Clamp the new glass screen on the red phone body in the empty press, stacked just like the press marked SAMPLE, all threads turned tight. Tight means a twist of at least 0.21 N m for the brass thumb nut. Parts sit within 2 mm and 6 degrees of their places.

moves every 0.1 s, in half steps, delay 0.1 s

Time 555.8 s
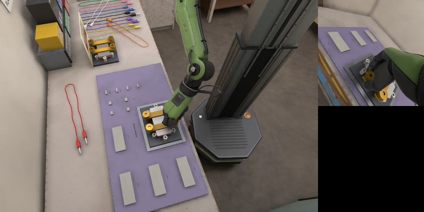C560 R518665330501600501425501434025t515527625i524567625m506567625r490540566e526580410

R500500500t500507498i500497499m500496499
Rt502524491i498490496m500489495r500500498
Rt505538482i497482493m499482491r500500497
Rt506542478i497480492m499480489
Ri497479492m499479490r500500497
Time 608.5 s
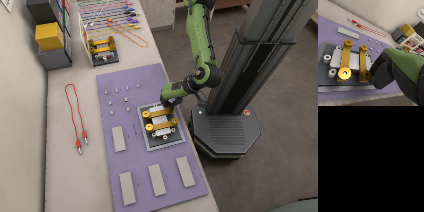C560 R514665346500600501402500521000t509540621i518559625m504549620r490543556e537595411

Rt500496499i498502499m498505501
Rt502496500i499502500m498505501
Rt505494501i499504500m498507501r500500501
Rt510485503i502513501m499515503r500498505
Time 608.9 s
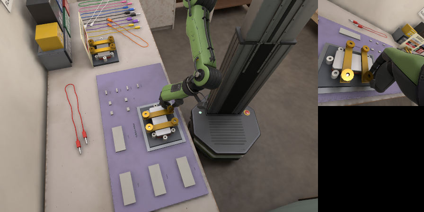C560 R514665344500600500402500520010t504534620i515564625m501554621r490543556e537595410

Rt513484504i505515501m501516504r500497506
Rt514487503i507511501m505515504r500498507
R498502501t504497501i504501500m504507502r500499505
Rt499502500i503496500m503503501
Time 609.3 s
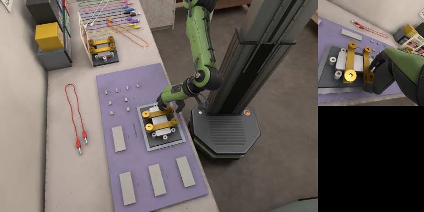C560 R514665342500600500402500520043t518517624i521578626m503572625r490540563e537596409

Rt497504500i502495500m502500500r500500502
Rt498503500i502496500
Ri502497499
R503502498
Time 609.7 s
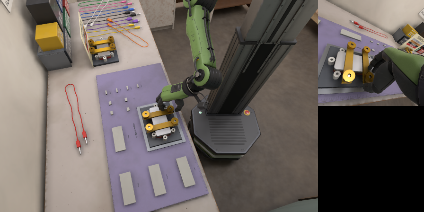C560 R514665343500600500402500520037t515521624i524574626m506573626r490540566e537595410

R503498498
R505488497
R504478495501500502500i499500501
R503464498501500504500
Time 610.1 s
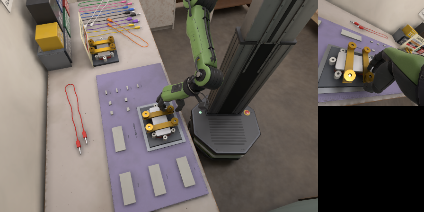C560 R514664342500600500402500520036t515521624i525572625m506573626r490540566e537595410

R502458499502498506500
R501474502
R500492500
hold
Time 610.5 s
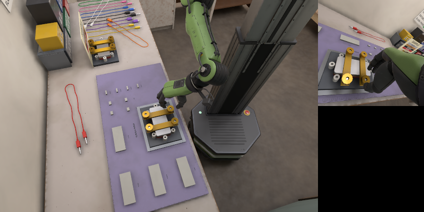C560 R514657342497600501402497519036t515521624i524572626m506573626r490540566e535594410

hold
B502500498
B510500491
B523500479
B537499466
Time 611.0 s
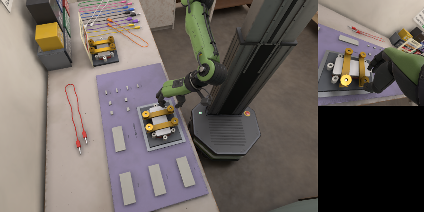C560 R513657343497600500402497521036t515521624i524572626m506573626r490540566e535594409

R500502493 B549498456
R498502494 B558498448
B563497444
B563497441
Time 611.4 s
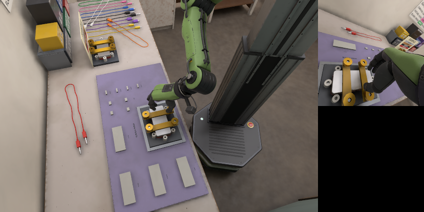C560 R503657338497600501406497534036t515521624i524572626m506573626r490540566e534594403

B560497444
B553498452
B542499460
B528499472
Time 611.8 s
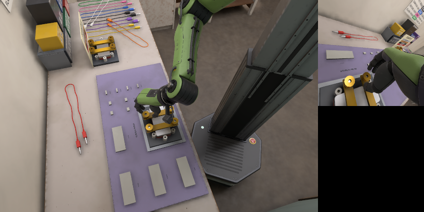C560 R491658334497600502412497548036t515521624i524572626m506573626r490540566e532593393

B514500486
R503496505
hold
hold
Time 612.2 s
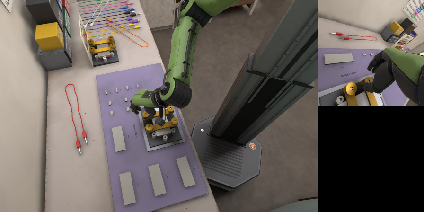C560 R489657333497600502414497551036t515521624i524572626m506573626r490540566e531594390

hold
hold
R500500500500494500500 B500500500
R501500502500488500500
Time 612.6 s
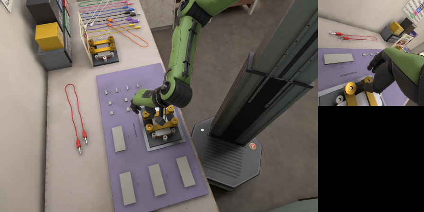C560 R489657334497600502414497551036t515521624i524572626m506573626r490540566e531594390

R502500503499482498500
R502502503499478498500
R501502502499472498500
R501502502499466498500
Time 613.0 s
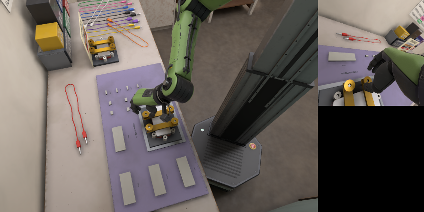C560 R489658334498600501408498538036t515521624i524572626m506573626r490540566e530591394

R502502503499464498500
R505502504499464498500
R502504503502466499500
R502504503502466499500
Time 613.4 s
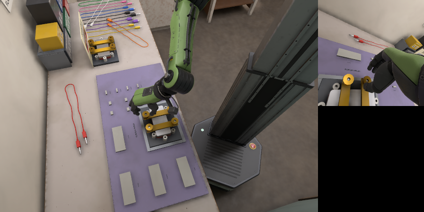C560 R490658335499600500401499513036t515521624i524572626m506573626r490540566e528585400

R501504502499464498500
R504504502499464498500
R504504502499464498500
R502502503499466498500
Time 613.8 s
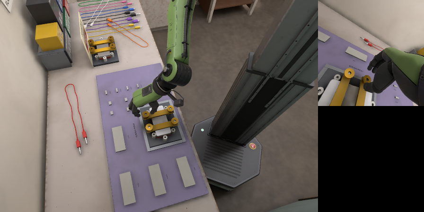C560 R490659335500600500401500488036t515521624i524572626m506573626r490540566e525579404

R502504503501466497500
R502504503501468497500
R501504502502472499500
R499502503502478499500
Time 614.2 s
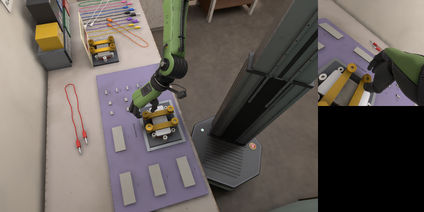C560 R490660336501600500406501465036t515521624i524572626m506573626r490540566e521572407

R501502502500486500500
hold
hold
hold
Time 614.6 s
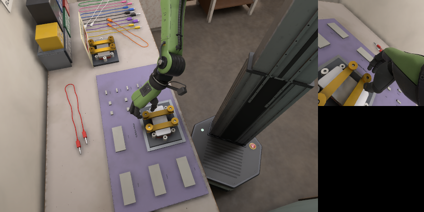C560 R490660336501600501410501457036t515521624i524572626m506573626r490540566e519569407

R502506499
R502514499
R500522500499500498500
R498524501
R500516500
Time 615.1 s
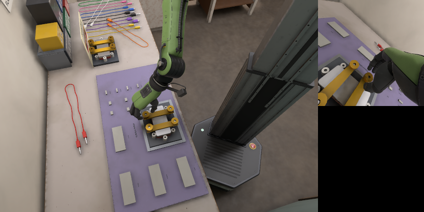C560 R491663336501600501410502457036t515521624i524572626m506573626r490540566e522572407

hold
hold
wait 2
R498500501t500504500i500495500m500495500
Rt500505500i500494500m500494500
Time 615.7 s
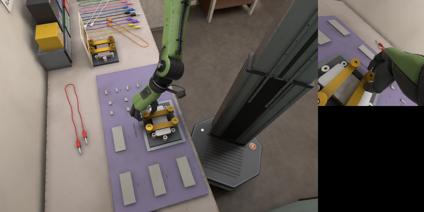C560 R490665336502600501410502457036t515521624i524572626m506573626r490540566e524574407

Ri500494500m500494500
Rt500504500i500494500m500494500
Rt500504500i500494500m500494500
Rt500504500i500498499m500494499
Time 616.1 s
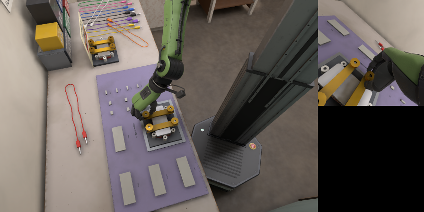C560 R490665336502600501410502457023t515527624i524565626m506565626r490540566e523574407

Rt499500500i500497499m500498499
Rt501516495i499490497m500492496r500500499
Rt503531488i497482494m499485493r500500497
Rt504532486i497481493m499484492
R502498499t504531487r500500497
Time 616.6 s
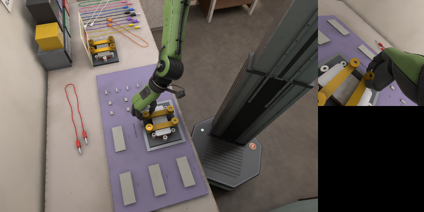C560 R490665336502600501410502457018t515529624i524563626m506562625r490540564e523574407

Rt505532486i497480492m499484492r500500497
Rt505533486
Rt505534485i496479492m499483492r500500497
Rt505535484r500501497
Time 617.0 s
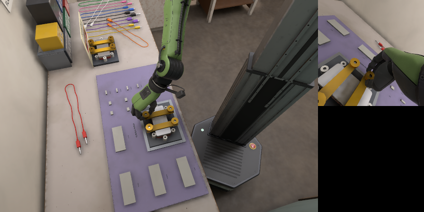C560 R490665336502600501410502457017t514530624i524563625m505562625r490540561e523574407

hold
Rt506537483i497478492r500501498
Rt507537482i497478491m501483492r500501498
R503496501t507538482i496477491
Rt507539481m500482491r500501499
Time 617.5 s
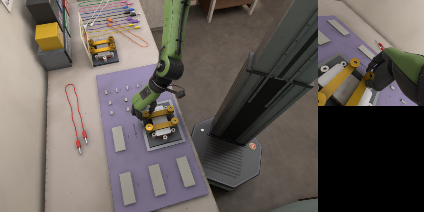C560 R490665336502600500410502457017t514530624i525562626m505561625r490542557e523574407

Rt506541479i495476489m498480490r500501499
hold
hold
R503498501500530500500
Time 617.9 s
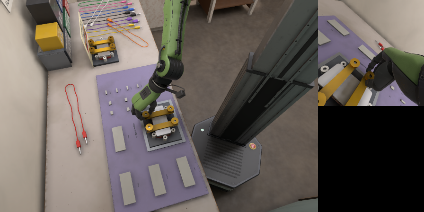C560 R490665336502600501410502457016t514530624i525562626m502560625r490543556e523574407

R501498502502560499500
R501498502502574499500
R501498504503574501500t513541479i494479491m505480489
R501498502501574502500i493478490m505483491
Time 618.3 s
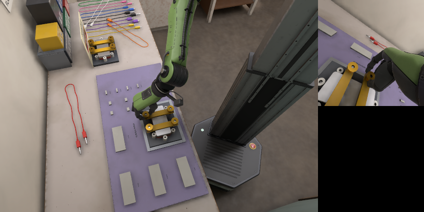C560 R490665336502600500401502488013t508531623i526560625m500559624r490543556e528582404

R502498499501570502500i493477490m505485492
R503498498501544502500t517539479i494475488
R505496489498516501500t518535481i502475489m498487493
hold
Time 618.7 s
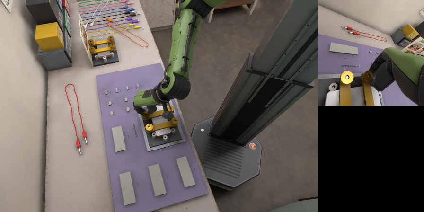C560 R490665338502600500405501533008t505536621i519562625m507556623r490543556e532591397

R503496483t519532483i498474488m499493497
Rt519533482i500472488m499490495
R499500496500500500500t517532483 B500500500
Rt510533482i496474490m498488494
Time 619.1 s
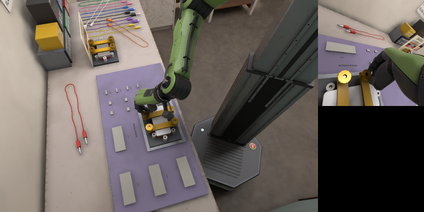C560 R491665339501600501406501535001t510540621i523561625m507550621r490543556e533591397

Rt508534481i495475489m497488494
Rt507531482i495478490m496485492
Rt505525485m497482491
Ri495479490
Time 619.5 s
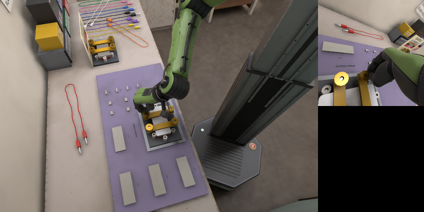C560 R489665341501600502407500536000t517553617i523553624m506551622r490543556e532591397

Ri494478490
hold
Rt502516489i495480492m499490495
Rt500502497i498490496m499501500r500499503
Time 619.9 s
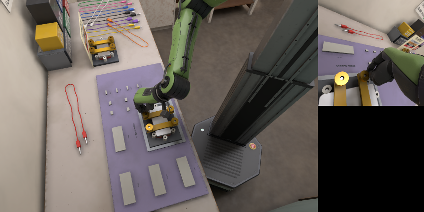C560 R490665340501600502407500536000t516556616i524555626m505545620r490543556e532591397

Rt498478505i501509501m500517504r500499506
Rt497464507i502516502m500527505r500499507
Rt498464507i502518501m499524505r500499506
Rt499459509i499513500m500516503r500499505
